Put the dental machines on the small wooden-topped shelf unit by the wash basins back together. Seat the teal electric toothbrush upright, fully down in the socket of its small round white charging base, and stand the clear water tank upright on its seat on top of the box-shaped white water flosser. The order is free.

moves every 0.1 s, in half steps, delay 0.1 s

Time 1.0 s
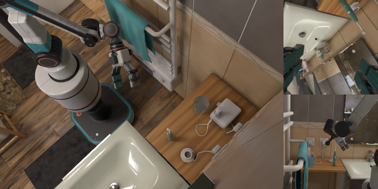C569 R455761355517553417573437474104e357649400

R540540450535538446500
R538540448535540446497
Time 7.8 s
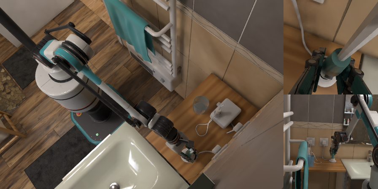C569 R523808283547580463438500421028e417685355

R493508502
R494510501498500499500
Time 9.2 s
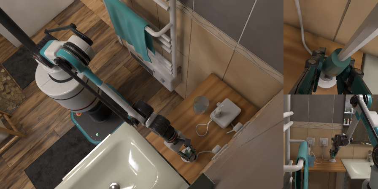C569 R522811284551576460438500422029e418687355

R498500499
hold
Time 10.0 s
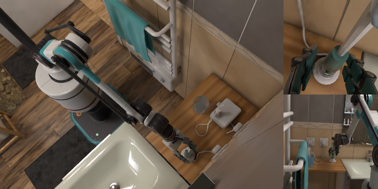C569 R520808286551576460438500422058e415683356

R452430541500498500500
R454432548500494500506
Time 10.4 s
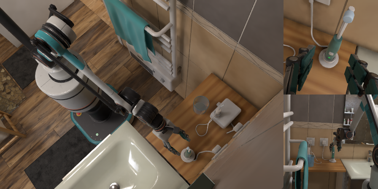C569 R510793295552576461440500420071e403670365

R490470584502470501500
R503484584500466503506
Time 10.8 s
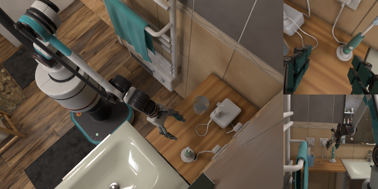C569 R507785313557578473457500410084e395662373

R522498569503464502500
R527500562502464501506
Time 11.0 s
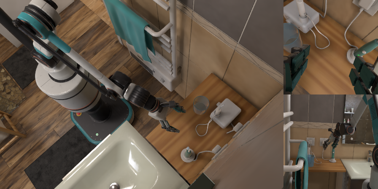C569 R510785322559578481470500405090e394661375

R534500557502464501500
R539502554500464503506
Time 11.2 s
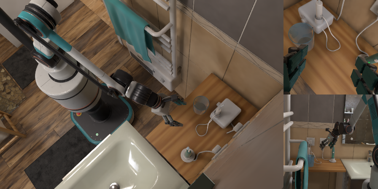C569 R513785329561579489483500401096e394661376

R546506549500464503500
R551512545502466501504
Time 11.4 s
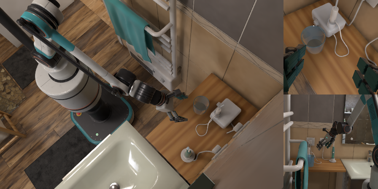C569 R517785335560580498497499400102e397662376

R556530539502472501500
R560546534502478501500
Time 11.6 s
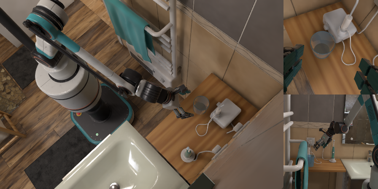C569 R523786340559580506510500400106e401665375

R550550524500488500500
R530544511500496500500
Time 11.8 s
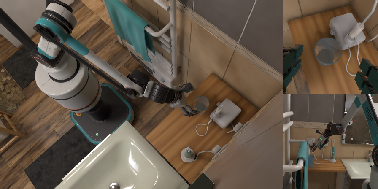C569 R528789343558581510517500401106e408669374

R512524504
hold
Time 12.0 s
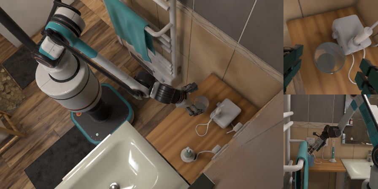C569 R535796346558581512520500402106e412673373

hold
hold
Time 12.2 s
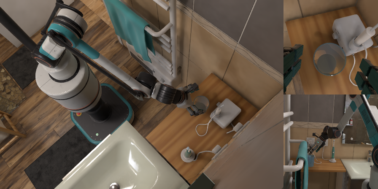C569 R535797346558581512520500402106e413674372

hold
hold
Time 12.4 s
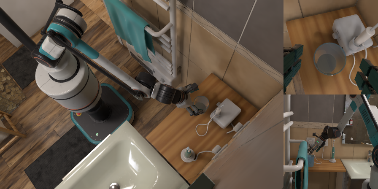C569 R535797346558581512520500402106e413674372

R498500496
hold
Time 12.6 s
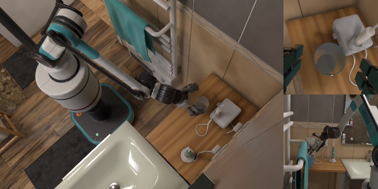C569 R535797346558581512520500402106e413674372

hold
R497500500
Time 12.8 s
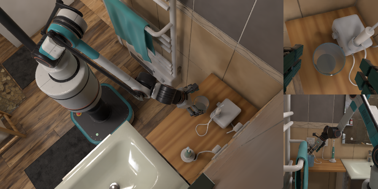C569 R535797346558581512520500402106e413674372

hold
R502508501501500498497
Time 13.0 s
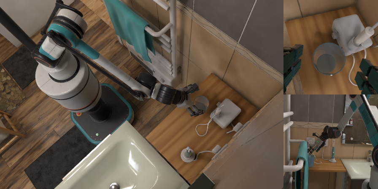C569 R535797346558581512520500402106e413674372

R510520503501500498497
R518530504500500497500
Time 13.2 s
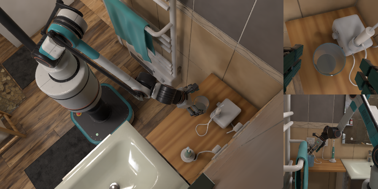C569 R536797346558580512520500402106e414674372

R520534503501500496500
R516528502
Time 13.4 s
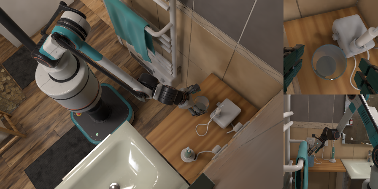C569 R538801346559580512520500402103e416677371

R510520503500500497500
R504512501500500497468
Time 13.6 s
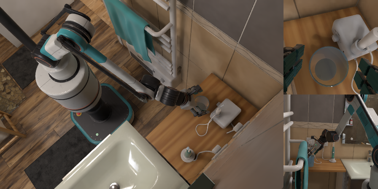C569 R540804347560579513520501402103e419679371

R502506501
hold
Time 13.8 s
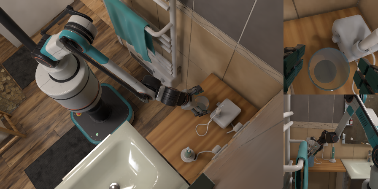C569 R541806347561578512520500402094e420681370

hold
R505482504
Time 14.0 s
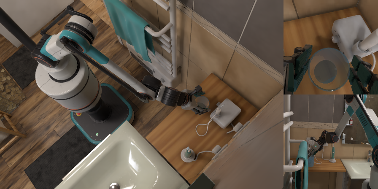C569 R541806347561578512520500402079e421681370

R517462508500498500500
R527444514500498500490
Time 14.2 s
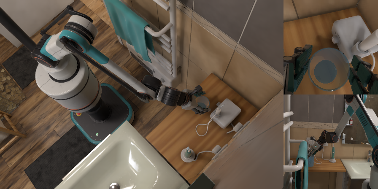C569 R542804347561578513520500402078e420680371

R538434520
R551440525
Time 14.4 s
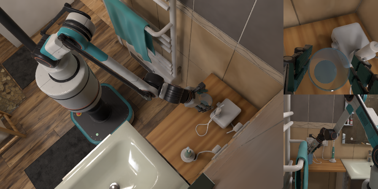C569 R546798349560579513521500402078e419678373

R561448530501498498500
R565452531
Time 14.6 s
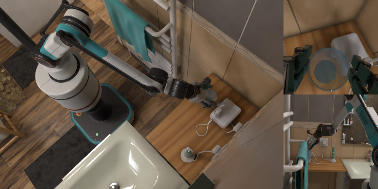C569 R551791352560579513521500402078e418677375

R564454525
R563456511500500497500
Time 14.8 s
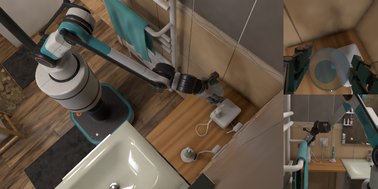C569 R557787354560579514522501402078e420678377

R561460490500498497500
R549472457
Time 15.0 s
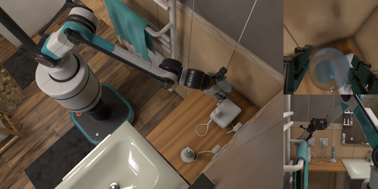C569 R567781357560579514522500402078e422680378

R533490429
R519510421
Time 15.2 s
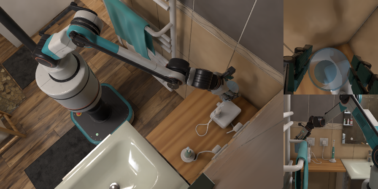C569 R573778353559579514523500403078e425684376

R512526430
R505540461498500499500
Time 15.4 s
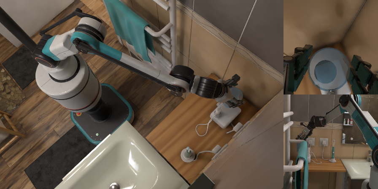C569 R576779344560579515523501403078e428688371

R499544489
R497528500
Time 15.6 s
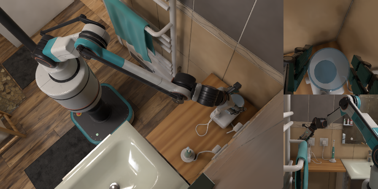C569 R577783339560578515523501403078e430692369

hold
hold
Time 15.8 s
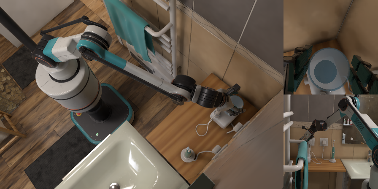C569 R577787339561578514523500403078e431693369

hold
R496500499
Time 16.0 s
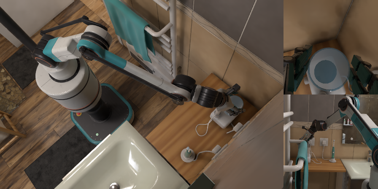C569 R577787339560578514523500403078e431693369

R496504499
R496508499
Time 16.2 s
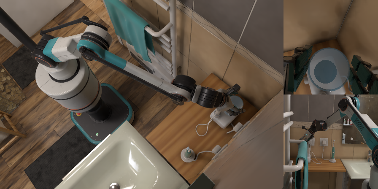C569 R577787339560579514523500403078e431693369

R496510499
R496510499
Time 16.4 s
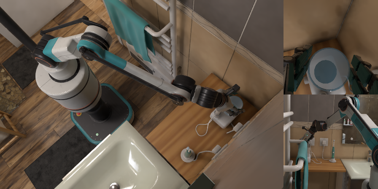C569 R577788339560578514523500403078e431694368

R496510499
R496510499
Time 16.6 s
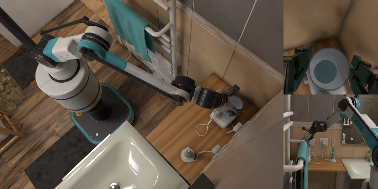C569 R577789339560578514523500403078e431694368

R496510499
R496508499
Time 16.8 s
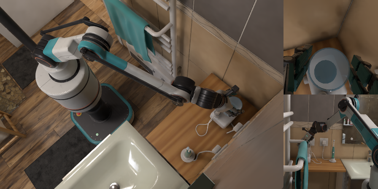C569 R576790339560578514523500403078e432694368

hold
R497500500500500500500
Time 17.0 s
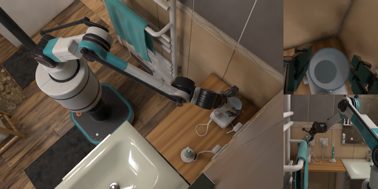C569 R576791339561578514523500403078e432695368

hold
hold
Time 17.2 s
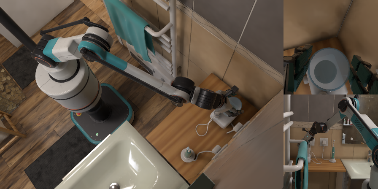C569 R576791339561578514523500403078e432695368

hold
hold
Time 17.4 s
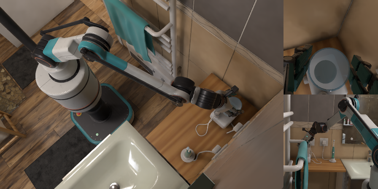C569 R576791339561578514523500403078e432695368

hold
R498500499500500500520
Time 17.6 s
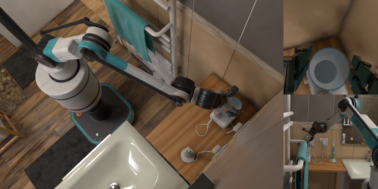C569 R576791339561578514523500403078e432695368

hold
hold
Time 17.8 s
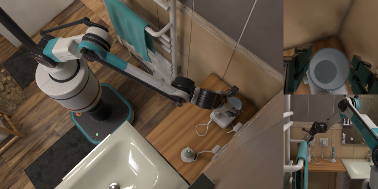C569 R576791339560578514523500403079e432695368

R496498499500498500500
hold
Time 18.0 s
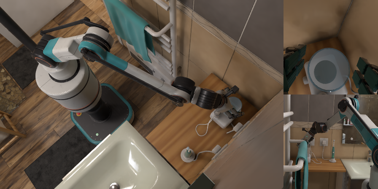C569 R577791339560578514523500403099e432695368

R492486497500500500500
R485468496
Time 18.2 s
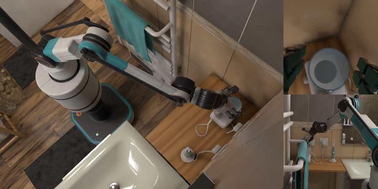C569 R576791339560578515524500403098e432695368

R470446496
R453428499
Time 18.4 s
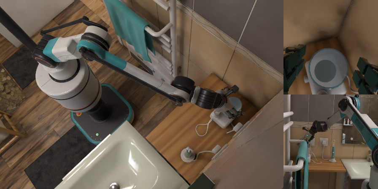C569 R575787339560579515524500403098e430692368

R438422502
R428424504
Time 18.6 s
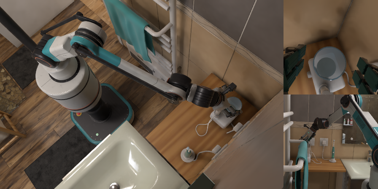C569 R571780339560579515524500403098e425686369

R425430505
R424432506
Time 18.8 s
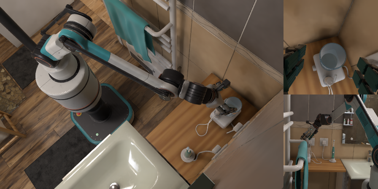C569 R563771339560578515524500403098e418678372

R434442506
R445454505
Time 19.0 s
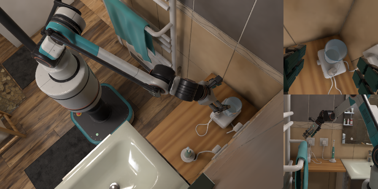C569 R554763340560578514524500403098e410671374

R468472502
R487490500
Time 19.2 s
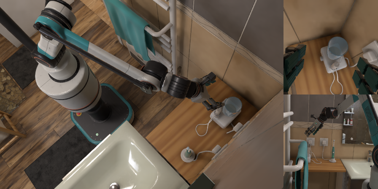C569 R548758341560578514524500403098e404667376

hold
hold
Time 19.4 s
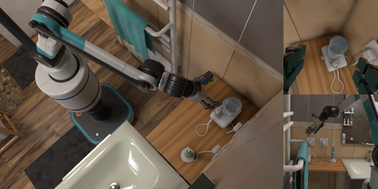C569 R547756341560578514524500403098e403666376

hold
hold
